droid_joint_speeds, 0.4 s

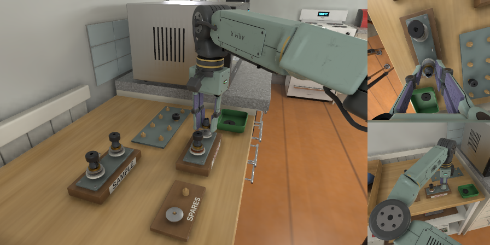R joints -55 109 81 104 69 93 -123, 700 -1 72, 0 0 -100, 95 -31 0, 30. Torso joints 599. Camera 620 544 369, 22 -85 -48, -97 -26 1

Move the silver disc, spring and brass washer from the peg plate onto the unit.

[0.00, -0.03, 0.04, 0.03, 0.03, -0.03, -0.01, 0.80, 0.000]
